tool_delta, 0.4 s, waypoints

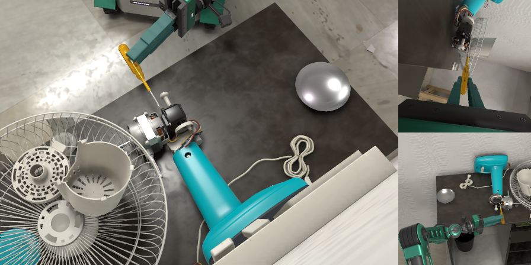R -137 816 469, -66 7 -75, 4 -99 -12, 17. Camera 901, 0 94 35, 100 0 0

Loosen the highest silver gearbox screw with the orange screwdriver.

R500499499504499501483
